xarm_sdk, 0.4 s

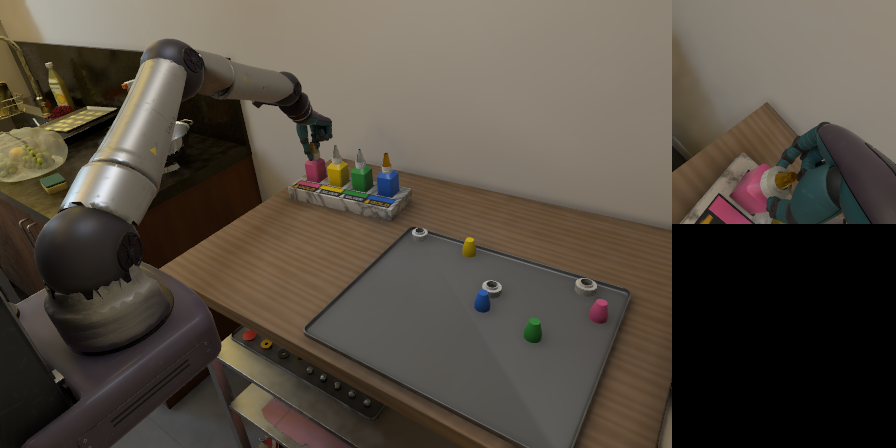R 765 278 118, 0 -2 -100, 97 24 -1, 17, tips 13 23 124, 19 67 125, 7 45 69, -10 42 61, -22 41 56. Base. Camera -98 -552 627, 63 57 -53, 62 -78 -11
arm.set_servo_cartesian([764.9, 277.9, 117.9, -179.5, 1.0, 103.7])
arm.set_gripper_position(152)
arm.move_thumb(13.2, 23.4, 124.5)
arm.move_index(18.8, 66.6, 125.3)
arm.move_middle(6.5, 44.7, 69.0)
arm.move_ring(-10.2, 41.7, 61.4)
arm.move_little(-21.9, 40.7, 55.7)
base.move(0.0, 0.0, 0.0)

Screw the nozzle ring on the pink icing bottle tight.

arm.set_servo_cartesian([764.7, 278.1, 118.4, -179.5, 1.0, 103.7])
arm.set_gripper_position(205)
arm.move_thumb(16.2, 19.0, 123.6)
arm.move_index(14.8, 71.4, 125.1)
arm.move_middle(6.5, 44.6, 68.2)
arm.move_ring(-10.3, 41.6, 61.5)
arm.move_little(-21.6, 40.7, 55.7)
base.move(-0.2, -0.2, 0.0)
